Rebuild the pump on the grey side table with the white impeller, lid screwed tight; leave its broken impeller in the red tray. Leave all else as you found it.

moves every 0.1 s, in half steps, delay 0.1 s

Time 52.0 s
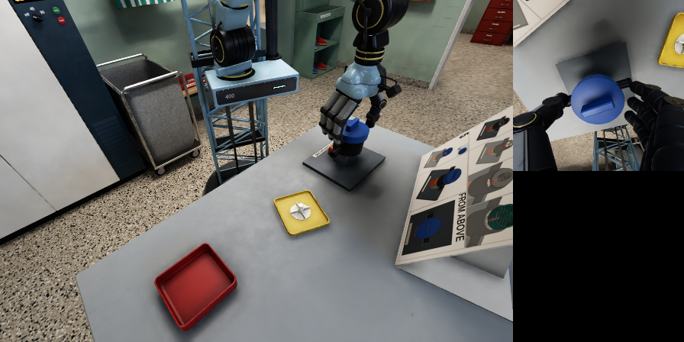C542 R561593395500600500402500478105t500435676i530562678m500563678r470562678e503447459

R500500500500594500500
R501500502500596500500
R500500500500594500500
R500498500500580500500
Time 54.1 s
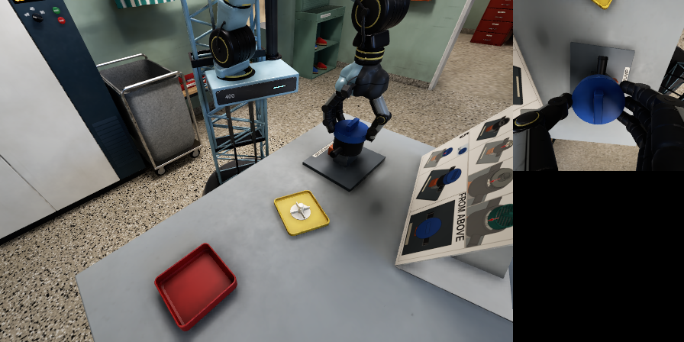C542 R561593395500600500428500569087t500444676i530544677m500554678r470546678e508447464

R500498500500456500500
R500498500500432500500
R500498500500414500500
R498498501500406500500
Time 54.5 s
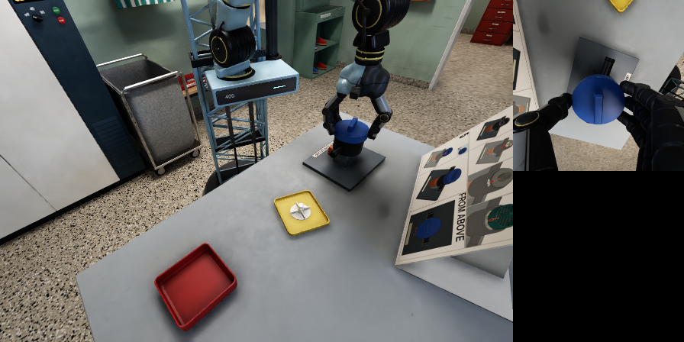C542 R561593395500600500408500540087t500444676i530544678m500555678r470546678e506447461

R497498499500404500500
R497498499500404500500
R497498499500404500500
R497500499500404500500
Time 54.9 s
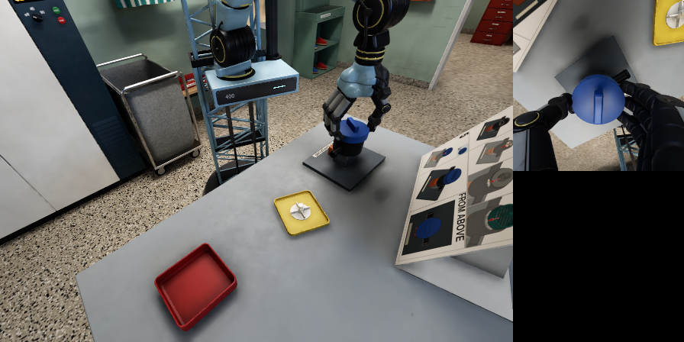C542 R562593395500600500404500473087t500444676i530544678m500554678r470545678e503447459

R497500499500404500500
R497498499500404500500
R497498499500404500500
R497500499500404500500e478502480
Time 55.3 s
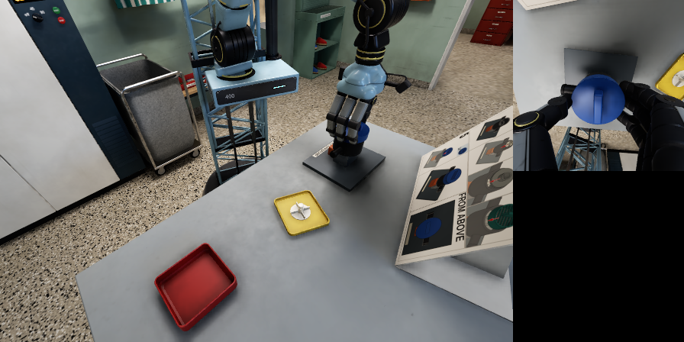C542 R562593395500600500443500418087t500443676i530544678m500554678r470545678e499447456

R497500499500406500500
R497500499500406500500
R497500499498404501500
R497500499500404500500
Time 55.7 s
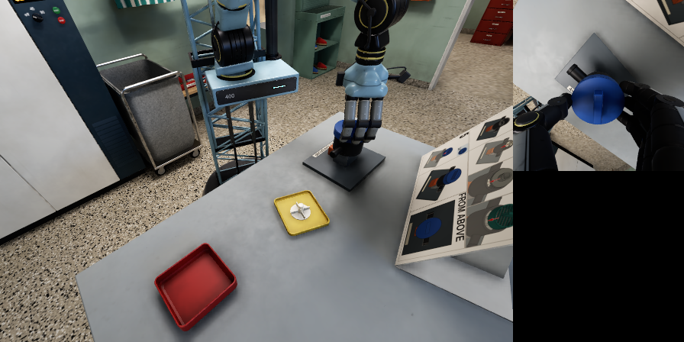C542 R562593395500600500507500400087t500443676i530544678m500554678r470545678e496448452

R497500499500404500500
R499500496500404500500
R497500497500404500500
R499500496500404500500e473506478
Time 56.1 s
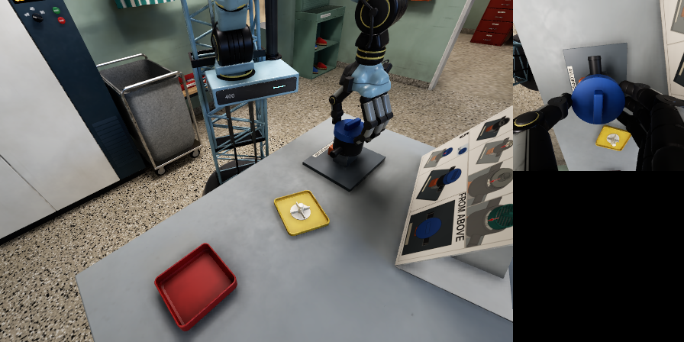C542 R562593395500600500569500427087t500443676i530544678m500554678r470545678e492449449

R499500496500404500500
R499500496500404500500
R499500496500402500500
R499500498500400500500
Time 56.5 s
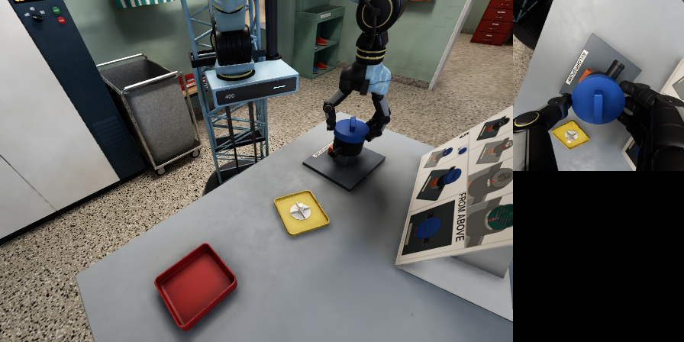C542 R562593395500600500599500487087t500443676i530544678m500554678r470545678e487450444

R499500498500400500500
R499500498500400500500e467512467
R499500498500400500500
R499500498500400500500
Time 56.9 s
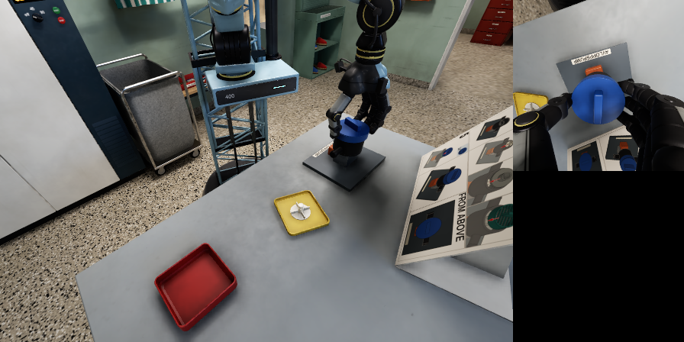C542 R562592395500600500583500556087t500443676i530544678m500554678r470545678e481452438

R499500498500400500500
R499500498500398500500
R499500498500396500500
R499500498500396500500
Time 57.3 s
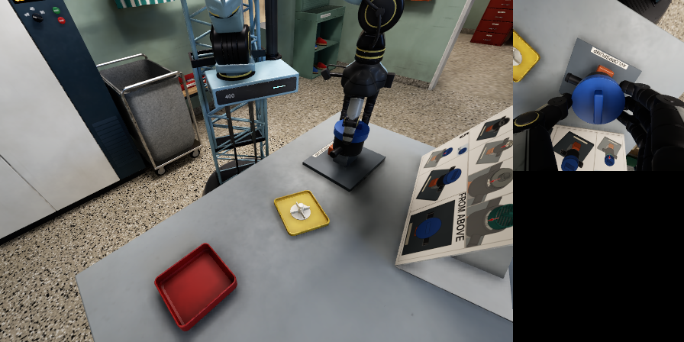C542 R561592395500600500526500597087t500444676i530544678m500554678r470545678e474456431

R500500500500396500500e456536450
R500500500500396500500
R500500500500396500500
R500500500500412500500
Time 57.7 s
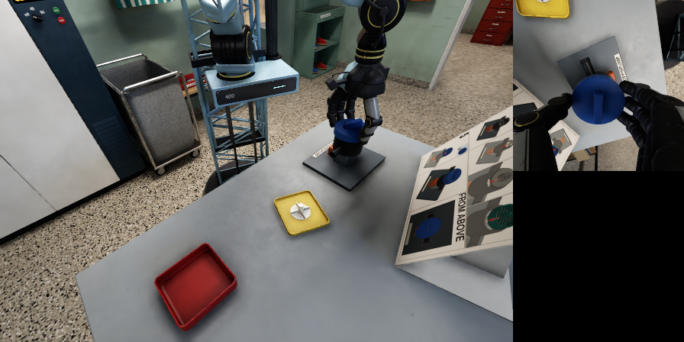C542 R561592395500600500453500588087t500444676i530544678m500554678r470545678e465464421

R500500500500432500500
R500500500500460500500
R501498502500482500500
hold
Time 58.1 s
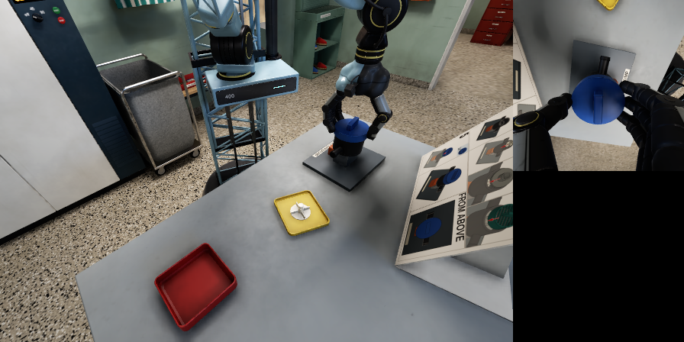C542 R561592395500600500421500561087t500444676i530544678m500554678r470545678e461468416

hold
R500498500500502500500
hold
hold
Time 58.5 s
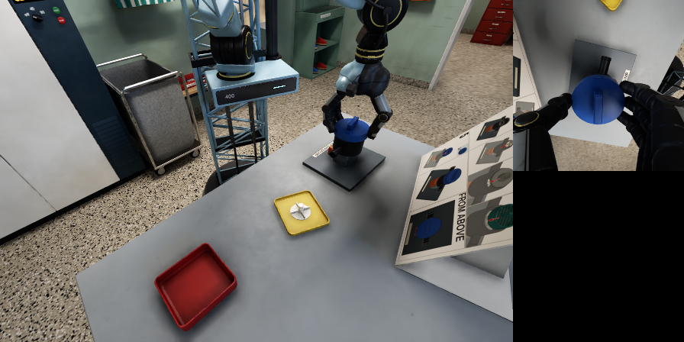C542 R561592395500600500421500561087t500444676i530544678m500554678r470545678e461468416

hold
R500478500
R501458502
R508450512500506500500
R519460523500514500500
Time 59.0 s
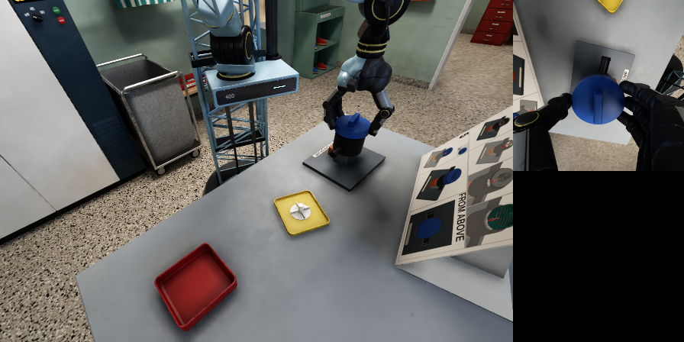C542 R561586395500600500421500562087t500444676i530544678m500554678r470545678e460465420

R536478540500524500500
R551494558500534500500
R568506578500544500500
R576510587500550500500
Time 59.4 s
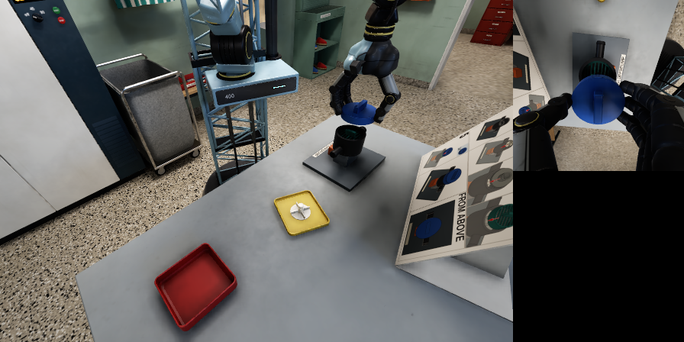C542 R569583404500600500435500576087t500444676i530544678m500554678r470545678e471460426

R576520588500550500500
R569532579502548499500
R558556568502540499500
R548582557502534499500
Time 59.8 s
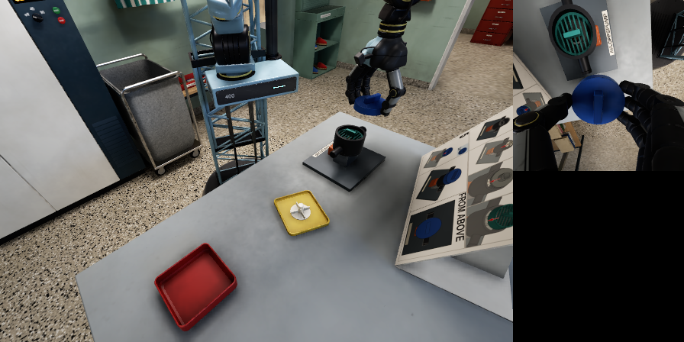C542 R584588422500600500465500594087t500444676i530544678m500554678r470545678e488458430

R533604539499524498500
R520614520499514498500
R506604511
R501584502e538540465
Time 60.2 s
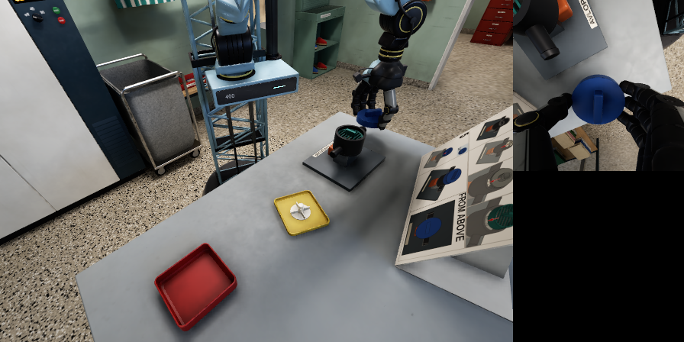C542 R590609429499600500480500598087t500444676i530544678m500554678r470545678e504466424

R500554500
R498532501
R497516499
hold
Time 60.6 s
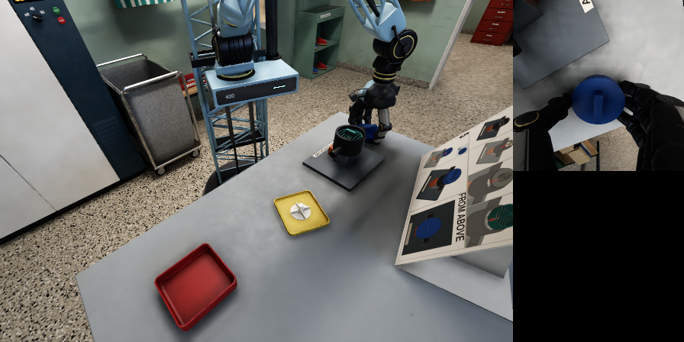C542 R590620430500600500479500598087t500444676i530544678m500554678r470545678e507470421

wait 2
Rt500527498i500488499
Rt500525499i500497501m500484500r500496500
Rt500504504i500520504m500500503r500517503
Rt500482505i500553497m500517504r500553496
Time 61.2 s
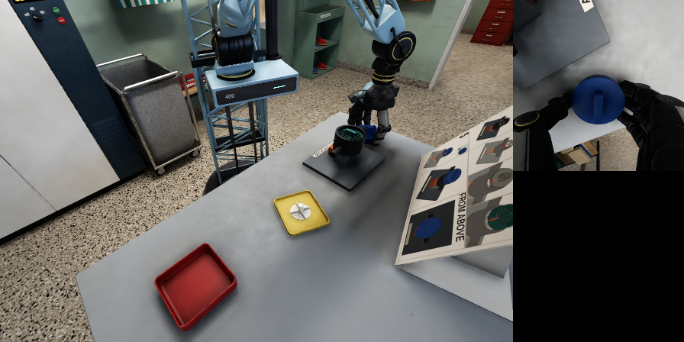C542 R590620429500600500479500598089t500445677i530549680m500557679r470550679e507470421

Rt500465501i500569483m500531500r500569483
Rt500469498i500553481r500551482
Rt500479495i500524487m500520496r500526485
Rt500488495i500513490r500514489
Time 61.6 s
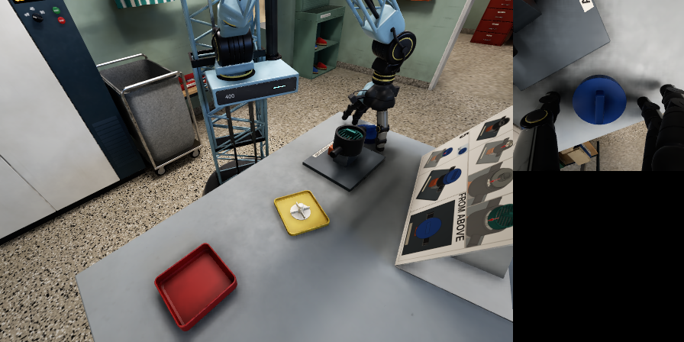C542 R590620429500600500479500598151t500413678i530614665m500587679r470616664e507470421

R500500500t500492496i500510493
Rt500497498i500508494m500500499
R500480500t500503500m500496500
R500452500t500508500m500493500
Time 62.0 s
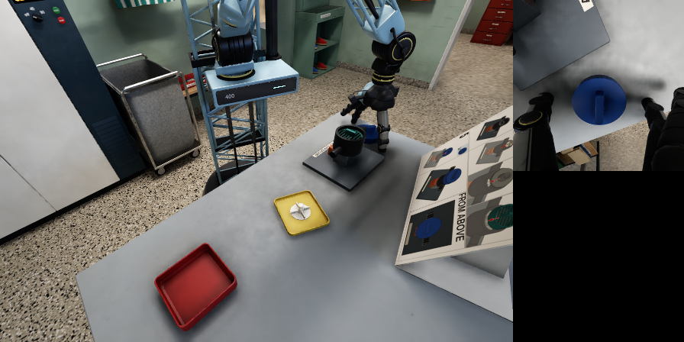C542 R590620429500600500479500598152t500408676i530625657m500589678r470624657e507470421

R497416497500502500500t500510500m500491500
R494388494500506500500t500511500m500490500
R481378477500520500500t500510500m500490500
R463382456500538500500t500508500m500490500
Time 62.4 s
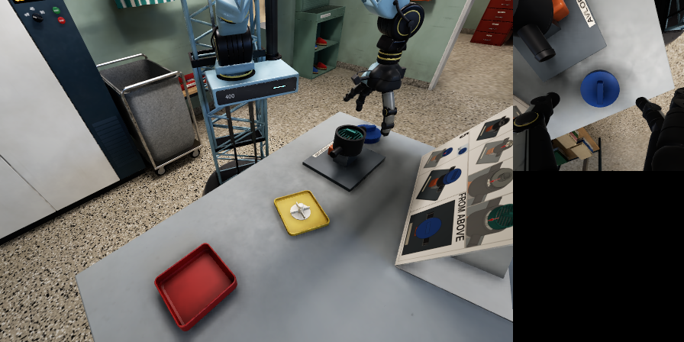C542 R590602429501600500482500598134t500420676i530625657m500577679r470625657e499463427

R442408432501560502500t500506500m500490500
R425436414503576501500t500506500m500489500
R416456403503586501500t500506500m500489500
R414464397500588500500t500507499m500489499
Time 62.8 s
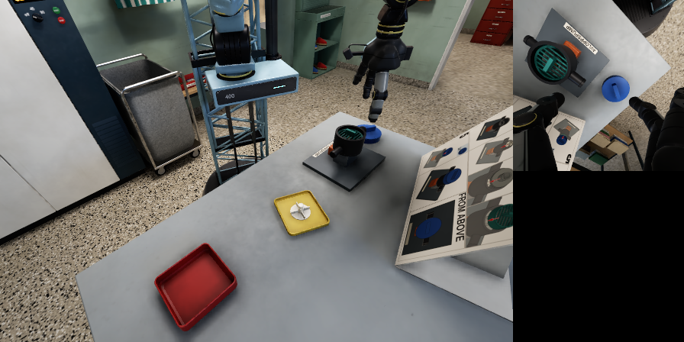C542 R575584411500600500534500594111t500429677i530625657m500563678r470625657e483451442

R423472411498578501500t500508499m500489499
R438482429499562503500t500508500m500489500e480492516
R460504453501540502500t500508500m500489500
R479528476500520500500t500509500m500489500
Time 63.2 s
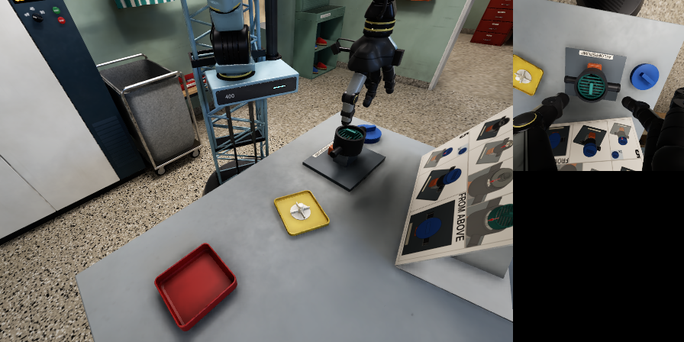C542 R563580396500600500572500569089t500437676i530625657m500549678r470625657e478449445

R493532492498508501500t500510500m500489500
Rt500510500m500489500
R500502500t500509500m500488500
Rt500509500m500488500
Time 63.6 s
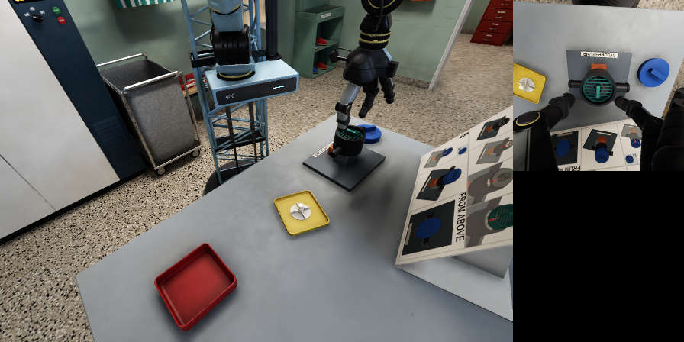C542 R562584395500600500575500567065t500448676i530625657m500536678r470625657e479450443

Rt500510500m500488500
Rt500511500m500489500
Rt500512500m500495500
Rt500512500m500495500
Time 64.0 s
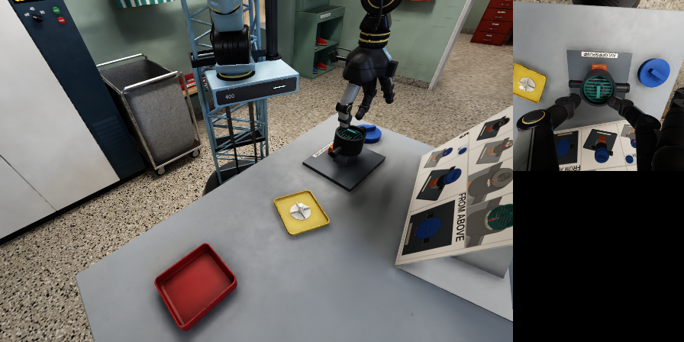C542 R562584395500600500574500567041t500459676i530625657m500523678r470625657e479450444

Rt500512500
Rt500512500
Rt500502499m500498499
Rt500506498i500498502m500489497r500497503
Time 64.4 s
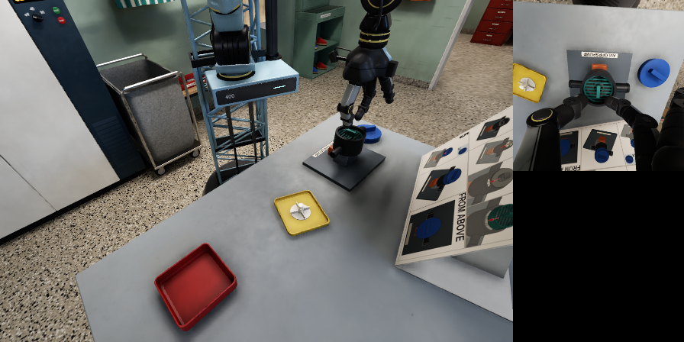C542 R562584395500600500574500567026t500471676i530625657m500521678r470625657e479450444

R500502500t500502500i500499500m500500501r500500501
R502514499t500504500m500503501
R503530501t500503501i500501498
R503540501t500502500m500497499
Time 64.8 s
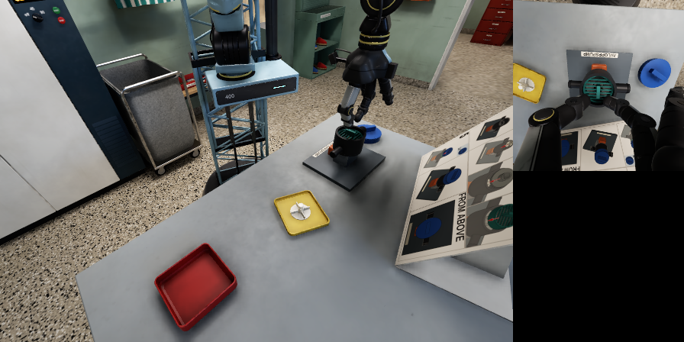C542 R562587395500600500574500567022t500475676i530620662m500520678r470624658e480451442

R501540502t500508497i500502498m500485494r500498502
R500536500t500502500i500505495m500501500r500501499
R500528500i500505496
R500516500r500502498
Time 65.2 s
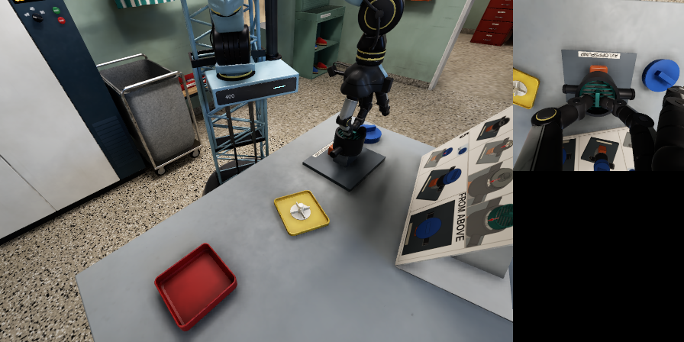C542 R562595395500600500574500567015t500478675i530619662m500517677r470623659e482453437

Ri500506495m500502501
Rt500502501m500497501
Rt500503501
R498508501502500499500m500496501
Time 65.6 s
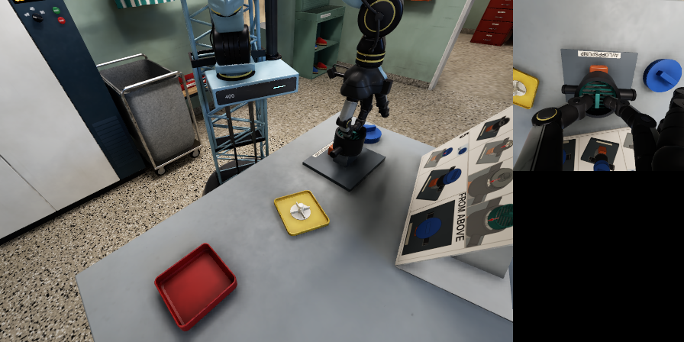C542 R562594395500600499574501567015t500479676i530624657m500517678r470622660e482453438

Rt500504500m500496500
Rt500505500m500495500
R501508502m500495500
Rt500504500m500496500
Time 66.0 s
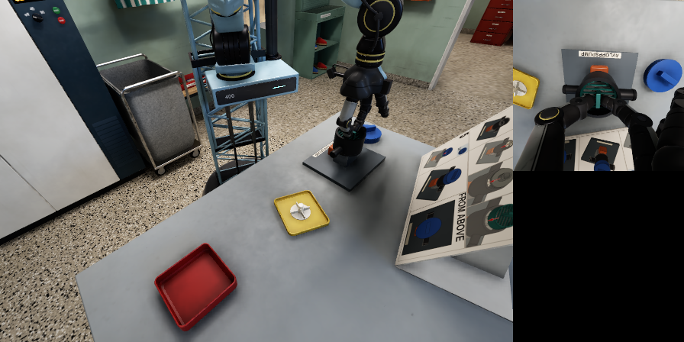C542 R562594395500600499574501567007t500482676i530625657m500512678r470622660e482453438

Rt500504500m500501500
Rt500502499i500499500m500496498r500502498
Rt500505498i500496503m500490496r500499501
Rt500507497i500493506m500484494r500495504
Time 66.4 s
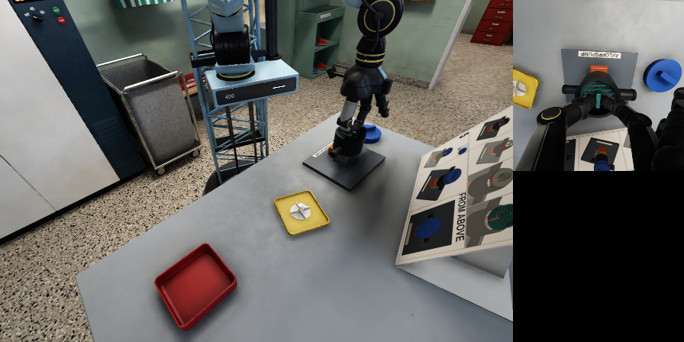C542 R562594395500600499574501567004t500484675i530623658m500512678r470621660e482453437

Ri500492506m500485494r500492506
Ri500492506r500491507
Ri500492506m500487494r500492506
Ri500492505r500492505
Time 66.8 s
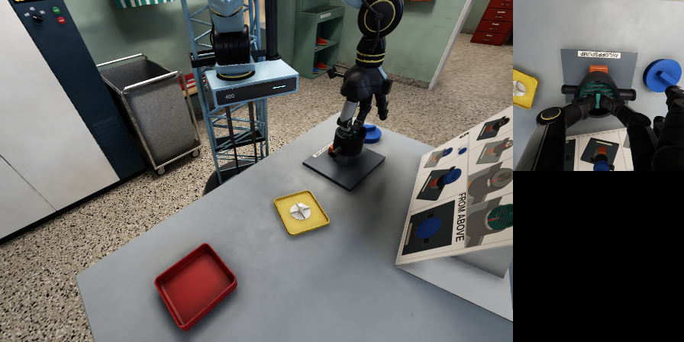C542 R562595395500600499574501567003t500484675i530613666m500511677r470612667e482453437

Ri500492505r500496502
Ri500492505r500497502
Ri500492505r500494503
R500488500i500492505
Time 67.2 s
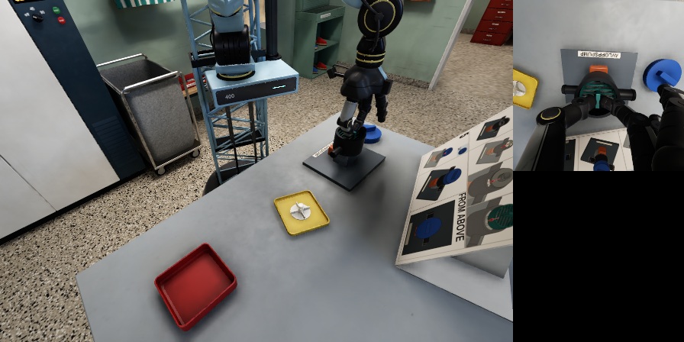C542 R562595395500600499574501567003t500484675i530605671m500511677r470607671e482453437

R498462501i500493504r500496502
R494434500i500495502r500496502
R487420500r500495502
R466442499
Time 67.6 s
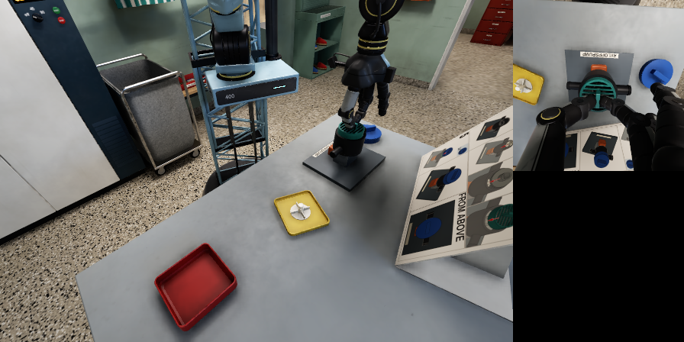C542 R561583395500600500574500567003t500484675i530596676m500510677r470599675e479449445

R440476498i500498501r500496501
R415512499
R402538499
R394554500
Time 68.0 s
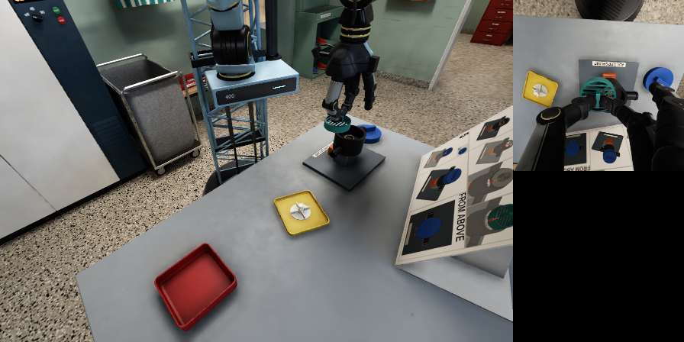C542 R546584395500600500574500567003t500484675i530594677m500510677r470595676e473445453

R389558499
R389556499e465500502
R391558499
R404568498
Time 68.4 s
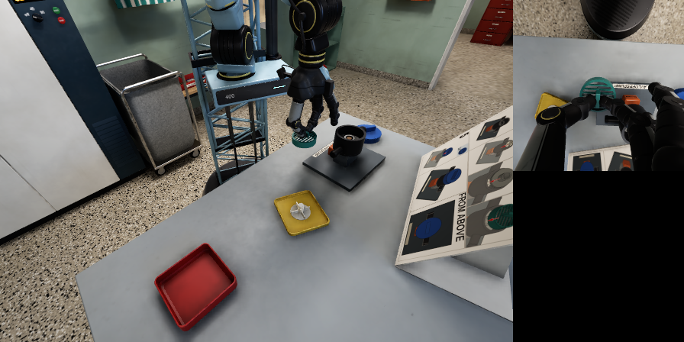C542 R523596394501600500574499567003t500484675i530594677m500510677r470595676e466445453

R423578500
R453578500
R477572500
R492552501
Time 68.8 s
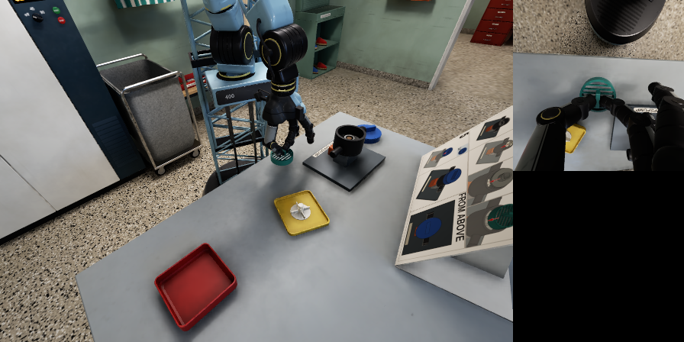C542 R512609393501600500574499567003t500484675i530594677m500510677r470595676e462448446

R498532501
R500514500
hold
hold
